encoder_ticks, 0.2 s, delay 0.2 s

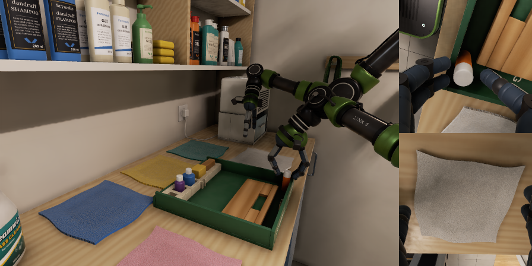R joints 13 29 74 41 -112 85, 620 -276 129, 0 0 -100, 9 -100 0, 126, tips 0 -75 146, 12 74 147, -12 74 147. L joints -45 2 103 -33 -82 -125, 428 -39 72, 0 0 -100, 98 21 0, 34, tips 0 26 145, 12 -25 147, -12 -26 146. Torso joints 757. Base. Camera 371 696 386, 43 -86 -27, -89 -45 2
2195,2383,2891,2516,774,3017,126,0,-75,146,12,74,147,-12,74,147,1538,2067,3221,1671,1119,626,34,0,26,145,12,-25,147,-12,-26,146,757,0,0,2048

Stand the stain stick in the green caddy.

2195,2383,2891,2516,774,3017,126,0,-75,146,12,74,147,-12,74,147,1538,2067,3221,1671,1119,626,21,0,19,145,12,-17,147,-12,-18,146,757,0,0,2048
